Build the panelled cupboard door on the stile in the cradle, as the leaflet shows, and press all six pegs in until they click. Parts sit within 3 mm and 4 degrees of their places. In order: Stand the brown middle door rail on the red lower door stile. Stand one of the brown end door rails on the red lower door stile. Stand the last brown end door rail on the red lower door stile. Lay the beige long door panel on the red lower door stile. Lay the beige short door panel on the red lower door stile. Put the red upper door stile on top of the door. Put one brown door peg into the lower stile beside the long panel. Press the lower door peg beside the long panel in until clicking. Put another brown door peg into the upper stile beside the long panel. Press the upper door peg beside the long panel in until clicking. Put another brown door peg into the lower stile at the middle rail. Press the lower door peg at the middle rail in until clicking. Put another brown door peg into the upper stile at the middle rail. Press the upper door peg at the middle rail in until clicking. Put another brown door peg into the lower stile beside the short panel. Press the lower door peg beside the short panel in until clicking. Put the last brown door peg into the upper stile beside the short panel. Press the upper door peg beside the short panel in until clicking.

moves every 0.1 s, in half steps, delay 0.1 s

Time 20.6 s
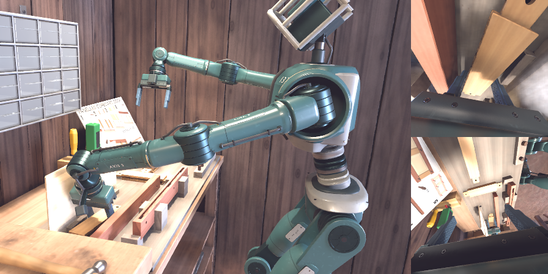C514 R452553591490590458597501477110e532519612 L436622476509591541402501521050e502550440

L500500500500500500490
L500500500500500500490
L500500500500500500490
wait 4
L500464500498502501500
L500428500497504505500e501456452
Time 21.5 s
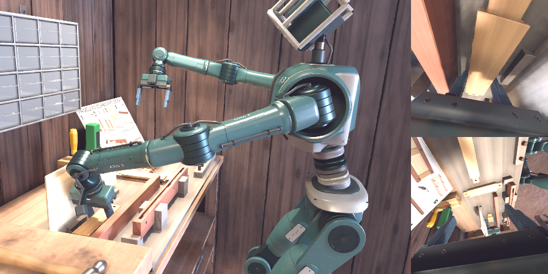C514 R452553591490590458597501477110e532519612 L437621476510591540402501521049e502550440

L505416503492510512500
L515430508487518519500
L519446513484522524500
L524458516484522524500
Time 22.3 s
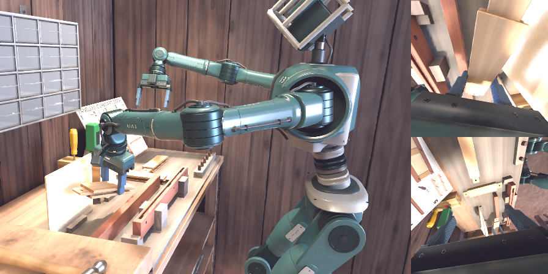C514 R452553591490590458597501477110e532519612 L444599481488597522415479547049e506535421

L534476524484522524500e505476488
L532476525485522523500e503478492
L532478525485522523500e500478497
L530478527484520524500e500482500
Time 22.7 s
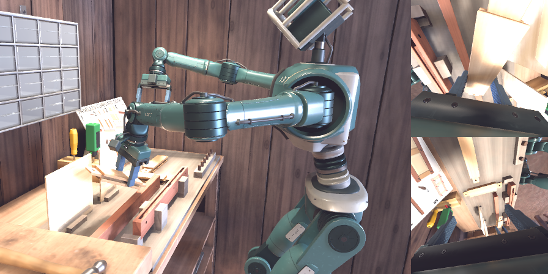C514 R452553591490590458597501477110e532518612 L451593487474595514428471563049e507530418

L530474527485520526500
L532474528484522524500
L532476528484522524500
L530474529485520526500
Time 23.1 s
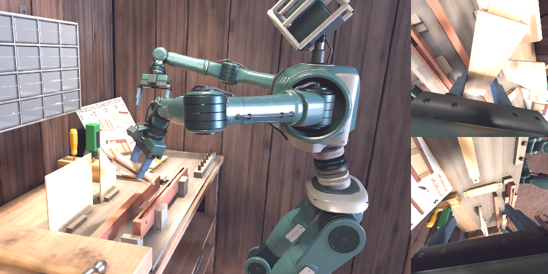C514 R452553591490590458597501477110e532519611 L458588493458590508445467577049e507527418

L530472529485520526500
L533472530482522526500
L533472530482522526500
L533470530484520524500
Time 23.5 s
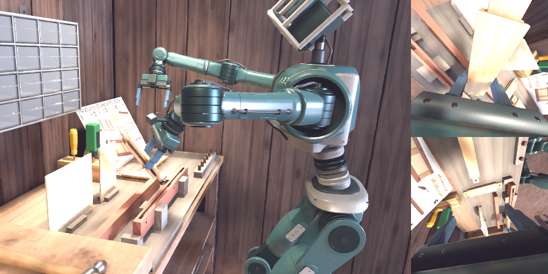C514 R452553591490590458597501477110e532519611 L465582499442581506465468588049e505524422

L533468530484520524500
L534466531484520524500
L536468533484520524500
L534468531482522526500
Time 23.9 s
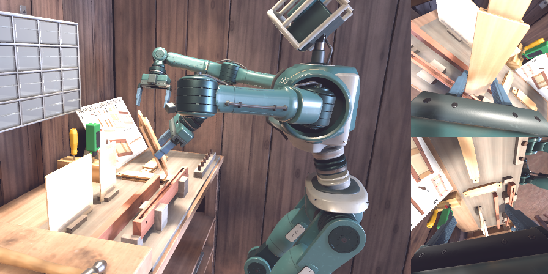C514 R452553591490590458597501477110e532519611 L472575506429570507484475595049e503521428

L532474528482522526500
L528482526484520524500
L521494522484520524500
L517504517484520524500
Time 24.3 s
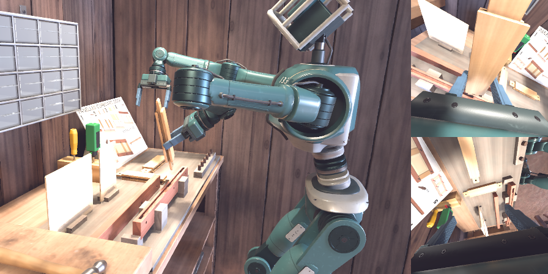C514 R452553591490590458597501477110e532519611 L478570512419557511504486599049e500517436

L510516512482522526500e494502534
L506526510484520524500e492504528
L504536505492512515500
L503540500497506505500
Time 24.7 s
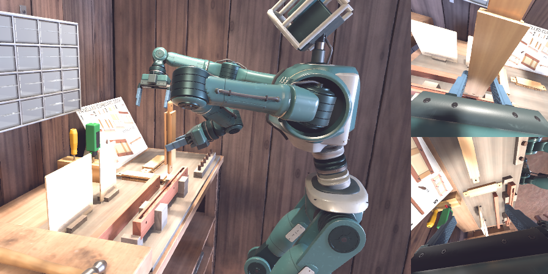C514 R452553591490590458597501477110e532519611 L480574514412544518520500598049e498518443

L500530500
L500514500500500500500
L500504500
hold
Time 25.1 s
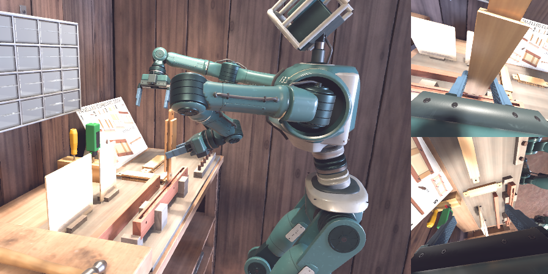C514 R452553591490590458597501477110e532519612 L480580514412543519521500598049e498522445

hold
L503508500
L506514500503500500500
L506520500
L503522500
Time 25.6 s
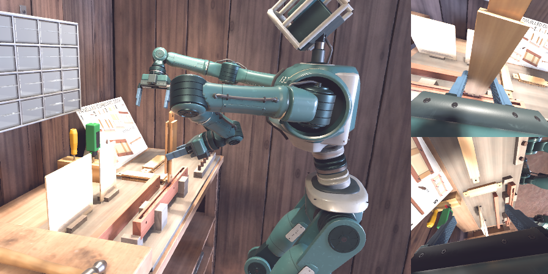C514 R452553591490590458597501477110e532519612 L481581514412543519521500598049e497523445

L500516500
hold
L500500500
hold
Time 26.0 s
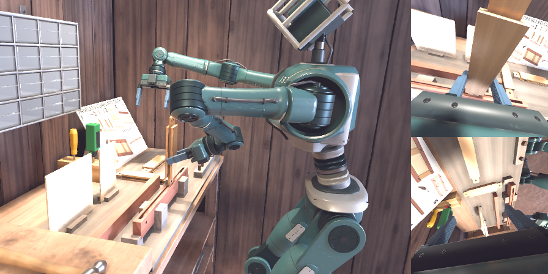C514 R452553591490590458597501477110e532519612 L481585514412543519521499598049e497525446

L500500500
L500512500
L500526500
L500530500
L500528500
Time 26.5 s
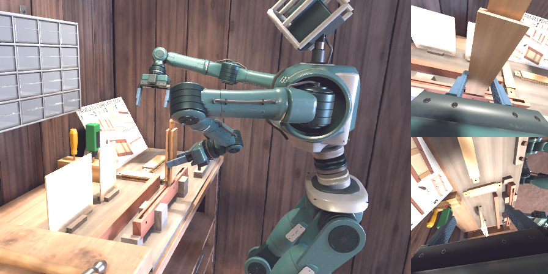C514 R452553591490590458597501477110e532519612 L481588514412543519521499598049e497527447

L500518500
hold
hold
hold
L500504500500500500514
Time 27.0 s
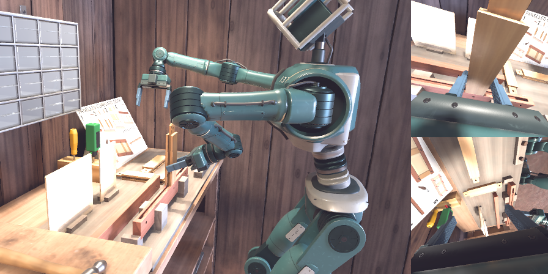C514 R452553591490590458597501477110e532519612 L481591514411542519521499598049e497530448

hold
hold
hold
hold
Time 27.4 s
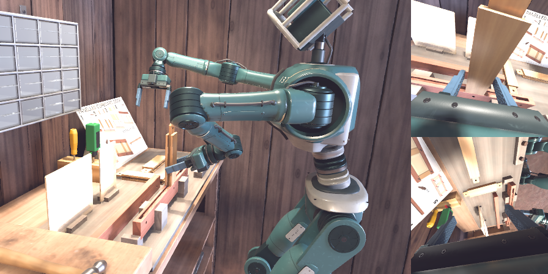C514 R452553591490590458597501477110e532519612 L481591514411542519521499598063e497530448

hold
R500538500500500500460 L504500499
R500578500500500500460 L512500498
R498596501500500500460 L514500498
R497592500498502501465 L513500497
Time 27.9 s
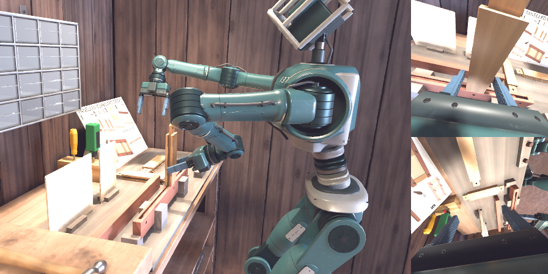C514 R452563591490590458597500477092e532523613 L483591514412542519521499598063e497531448

R497590500 L513500497
R500590500 L513500497
R500592500e498538494 L513500497
R498592501e498536488 L513500497
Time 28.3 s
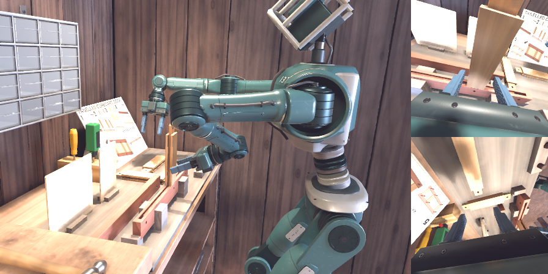C514 R452583591489590458597501476062e533533614 L486591514411542519521499598063e497531449

R497592500e497540481 L513500497e502500509
R499588498e496540477 L512500498
R500572500 L510500499
R498550501 L509502498
